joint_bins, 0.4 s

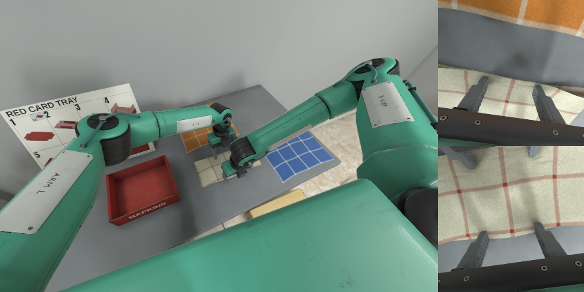R joints 86 44 -126 125 -128 61 -92, 432 -195 874, 17 2 -99, 10 -99 0, 71. L joints 78 -13 -110 56 -80 72 73, 542 -189 875, -18 -2 -98, 10 -100 0, 69. Torso joints 736. Base. Head -19 53. Camera 126 -27 1519, 57 -20 -80, -32 -95 0

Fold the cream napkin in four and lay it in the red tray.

128 128 128 128 128 128 128 139 128 128 128 128 128 128 128 161 128 128 128 128 128 128
